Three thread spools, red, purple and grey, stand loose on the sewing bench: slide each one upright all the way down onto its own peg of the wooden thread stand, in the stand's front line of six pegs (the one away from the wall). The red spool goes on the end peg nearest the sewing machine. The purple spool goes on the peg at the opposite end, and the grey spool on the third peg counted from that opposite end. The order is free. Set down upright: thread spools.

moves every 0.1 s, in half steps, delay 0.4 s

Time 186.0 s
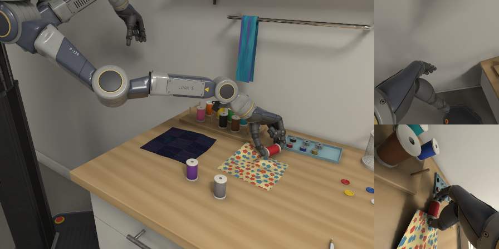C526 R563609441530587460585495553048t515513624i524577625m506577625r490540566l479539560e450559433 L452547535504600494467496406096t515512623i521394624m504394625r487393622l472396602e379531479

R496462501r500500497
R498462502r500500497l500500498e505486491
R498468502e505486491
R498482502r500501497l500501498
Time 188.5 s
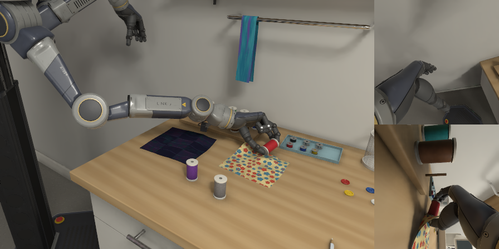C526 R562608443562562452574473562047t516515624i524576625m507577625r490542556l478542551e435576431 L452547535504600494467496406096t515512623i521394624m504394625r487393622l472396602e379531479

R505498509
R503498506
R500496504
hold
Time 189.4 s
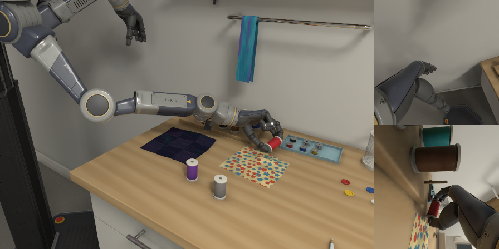C526 R565608447563561452574473562047t516515624i524576625m507577625r490543556l478542551e439574436 L452547535504600494467496406096t515512623i521394624m504394625r487393622l472396602e379532479

R480462500525532497500t500515498m499492499
R474468501529538496500
R470472498529538494500
R464480498529538496500
R462484495529538496500
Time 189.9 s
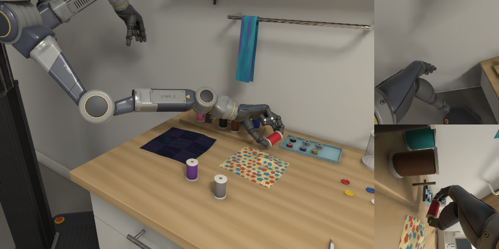C526 R564602447559564452578468554047t516515624i524576625m507577625r490543556l478542551e438575437 L452547535504600494467496406096t515512623i521394624m504394625r487393622l472396602e379532479

R462490497529538496500
R464492498529538496500
R464494498529538496500
R462496497529536496500
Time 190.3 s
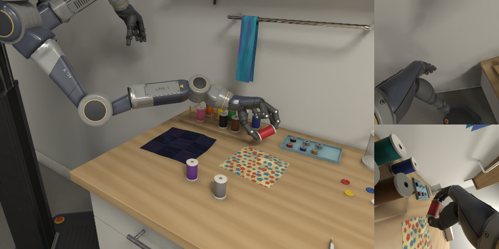C526 R557597446548574452588457521046t516515624i524576625m506576626r490543556l478542551e435579444 L452547535504600494467496406096t515512623i521394624m504394625r487393622l472396602e379532479

R460496497529536496500
R462496497529538496500e501498510
R462496495529538498500
R462498495529536498500
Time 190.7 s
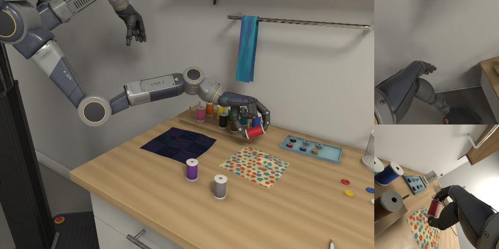C526 R549596445537582458587453485046t516515624i524576625m506576626r490543556l478542551e433581448 L452547535504600494467496406096t515512623i521394624m504394625r487393622l472396602e379532479

R462500497529536496500
R460500497529538496500
R460502495529538496500
R462508495529538498500
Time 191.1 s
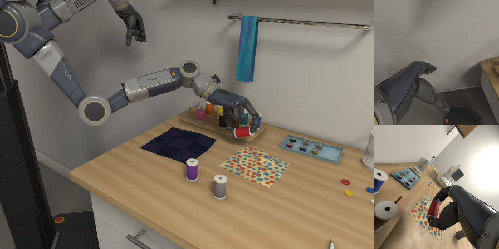C526 R541596444529590468577457452046t516515624i524576625m506576626r490543556l478542551e432581451 L452547535504600494467496406096t515512623i521394624m504394625r487393622l472396602e379531479

R466514496529536498500
R468518494529536496500
R472526497529538496500
R478532497527536497500t499515498
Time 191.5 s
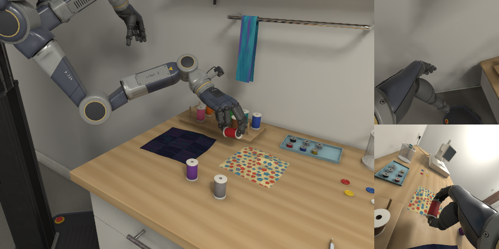C526 R532597444526595481557469424046t516515624i524576625m506576626r490543556l478542551e431582454 L452547535504600494467496406096t515512623i521394624m504394625r487393622l472396602e379531479

R486534498518524498500
R492534501510514497500
R496526501504506499500
R498512502
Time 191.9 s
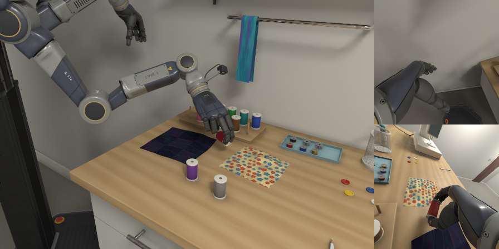C526 R526601443525597496532487406046t516515624i524576625m506576626r490543556l478542551e431582456 L452547535504600494467496406096t515512623i521394624m504394625r487393622l472396602e379531479

R498504502
hold
hold
Rt501511499i499494500m500494499
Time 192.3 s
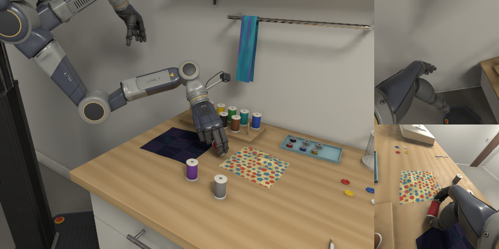C526 R524609443526596502520496402046t514515624i524576625m506577626r490543556l478542551e430582457 L452547535504600494467496406096t515512623i521394624m504394625r487393622l472396602e379531479

Rt500504500i500498500m500498500
Rt500499500i500501500m500501500
Rt500498500i500502500m500502500
Rt500497500i500504500m500503500
